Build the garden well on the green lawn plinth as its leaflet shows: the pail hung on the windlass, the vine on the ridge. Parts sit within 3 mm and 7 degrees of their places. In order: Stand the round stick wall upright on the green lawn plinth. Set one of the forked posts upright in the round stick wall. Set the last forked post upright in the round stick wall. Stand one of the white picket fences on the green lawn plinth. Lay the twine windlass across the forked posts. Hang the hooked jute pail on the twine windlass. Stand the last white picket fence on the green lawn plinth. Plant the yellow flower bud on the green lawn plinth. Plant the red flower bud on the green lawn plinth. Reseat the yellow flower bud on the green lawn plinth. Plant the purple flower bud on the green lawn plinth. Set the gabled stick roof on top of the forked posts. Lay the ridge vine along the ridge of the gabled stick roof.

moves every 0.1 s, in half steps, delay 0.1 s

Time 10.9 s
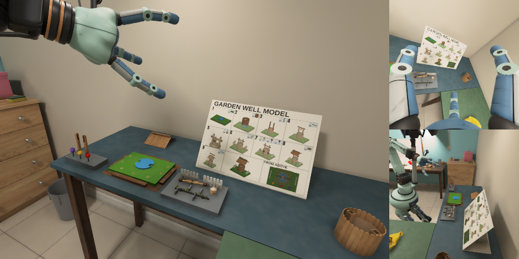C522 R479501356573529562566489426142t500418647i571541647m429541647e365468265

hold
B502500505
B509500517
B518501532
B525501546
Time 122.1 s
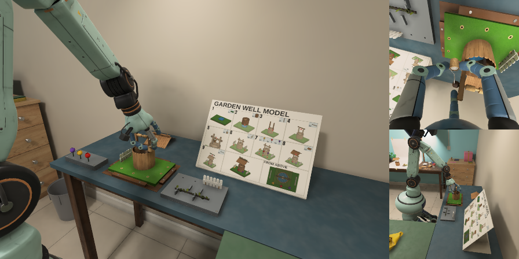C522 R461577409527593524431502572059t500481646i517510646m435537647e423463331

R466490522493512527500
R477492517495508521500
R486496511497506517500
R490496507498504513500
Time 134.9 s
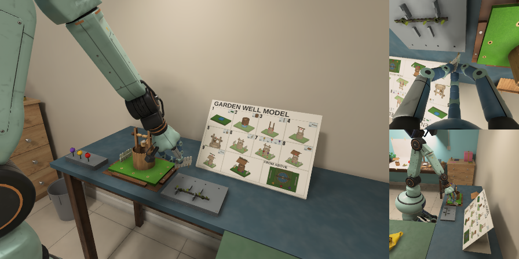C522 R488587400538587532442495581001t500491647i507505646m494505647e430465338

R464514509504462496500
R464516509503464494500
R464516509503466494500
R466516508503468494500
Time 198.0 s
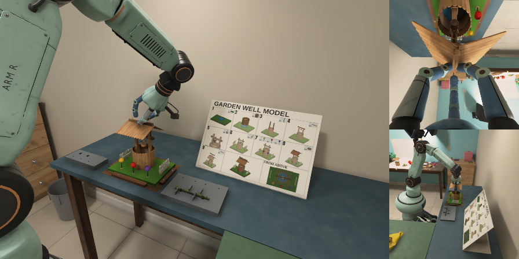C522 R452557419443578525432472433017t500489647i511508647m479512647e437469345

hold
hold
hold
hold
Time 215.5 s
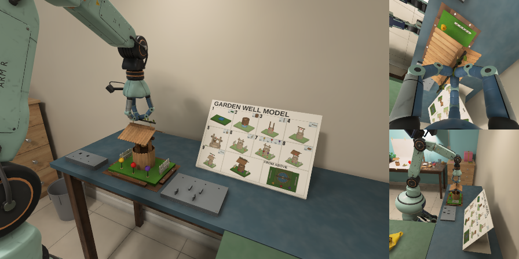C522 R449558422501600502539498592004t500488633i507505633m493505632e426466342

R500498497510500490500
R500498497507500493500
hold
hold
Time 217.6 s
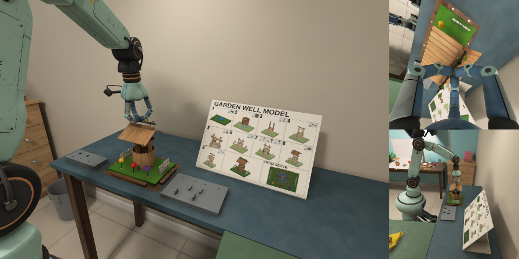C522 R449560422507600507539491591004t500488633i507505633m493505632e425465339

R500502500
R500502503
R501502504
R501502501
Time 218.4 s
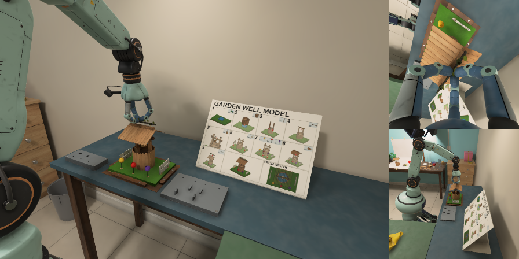C522 R449560422507600507539491591004t500488633i507505633m493505632e425465339

hold
R500502500
R500506500500500503500
R500508500
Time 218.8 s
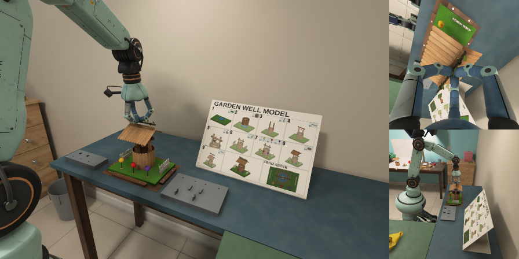C522 R449560421506600507539491591004t500488633i507505632m493505632e425465339

R500508500
R500506500
hold
hold
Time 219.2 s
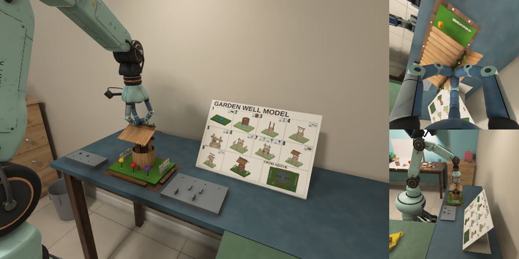C522 R449562422505600507539491591004t500488633i507505632m493505632e425465340

hold
Rt500503498i497497497m502498497
Rt500498499i503501499m497501499
Rt500493500i509504500m491504500
Rt500492501i510505501m490505501
Rt500494500i508504501m492504501
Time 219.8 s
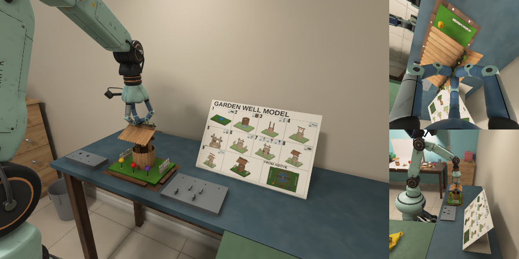C522 R449562422505600507539491591009t500486632i509506632m490506631e425465340

hold
hold
hold
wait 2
R501480499t500488502i510506500m490506500
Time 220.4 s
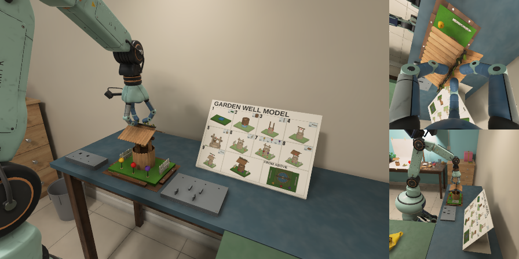C522 R449562422505600507540491591025t500480632i517510633m483510632e425465340

R501462496499498499500t500485506i517510509m483510509
R503464477500496492500t500483509
R506476455502492484500
R508486434500488477500t500493505
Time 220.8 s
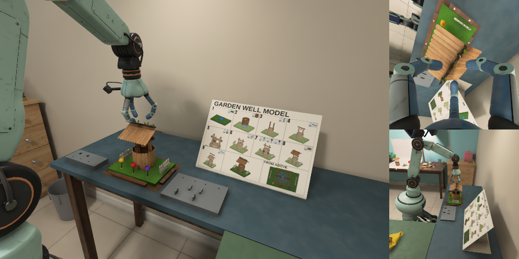C522 R450556419508599507538490592055t500465638i531518640m469518640e424464336

R508496422502486473500t500498501
R510504421502486473500t500501500
R508510425502488473500t500500499
R508514439500490477500t500500499
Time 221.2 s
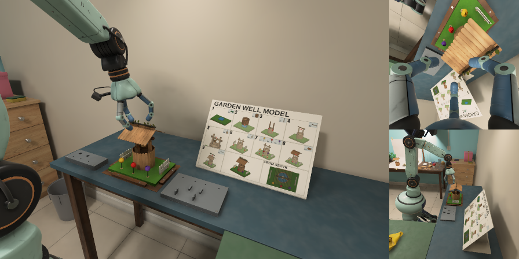C522 R452555403525596511526483595063t500460643i534520642m466520641e420461319

R505514453499490482500
R505514465499494487500
R502510476500496492500
R502506487
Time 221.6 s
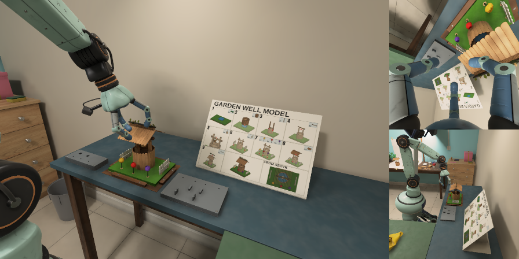C522 R454558392538591514517479596063t500460642i534520642m466520641e419460308

hold
hold
R500500500
hold
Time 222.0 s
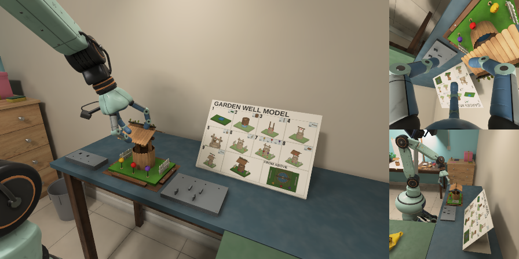C522 R454559391540591514515478596063t500460642i534520642m466520641e419460307

hold
hold
hold
hold
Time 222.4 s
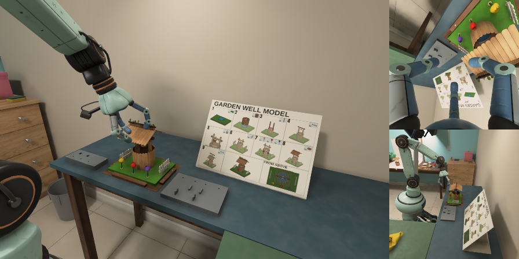C522 R454559391540591514515479596063t500460642i534520642m466520641e419460307

hold
hold
hold
hold
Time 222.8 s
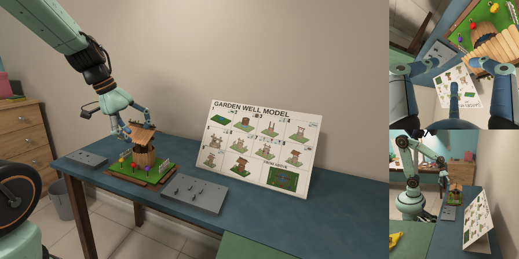C522 R454559391540591514515479596063t500460642i534520642m466520641e419460307

done
